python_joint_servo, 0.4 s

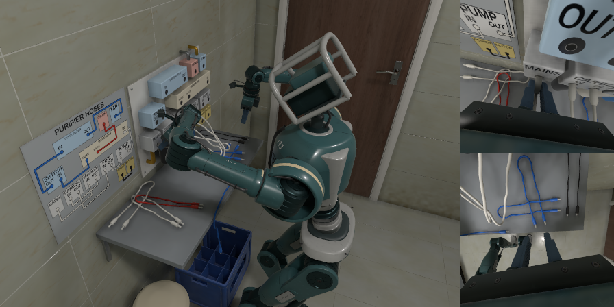R joints 117 77 -97 126 100 -95 41, 362 -310 1054, 17 1 -98, 15 -99 1, 28. L joints 107 11 -104 85 69 -71 79, 591 -6 1039, 63 -1 -77, -2 -100 -1, 13. Torso joints 375. Base. Camera -61 955 1763, 30 -78 -56, -93 -37 1
right.servo_j([2.049, 1.346, -1.694, 2.201, 1.742, -1.663, 0.709])
right.gripper.move(0.028)
left.servo_j([1.874, 0.190, -1.818, 1.479, 1.211, -1.233, 1.379])
left.gripper.move(0.013)
torso.move(0.375)
base.move(0.000, 0.000, 0.000)

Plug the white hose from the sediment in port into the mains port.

right.servo_j([2.046, 1.342, -1.697, 2.194, 1.740, -1.660, 0.705])
left.servo_j([1.867, 0.192, -1.822, 1.474, 1.179, -1.215, 1.387])
left.gripper.move(0.000)
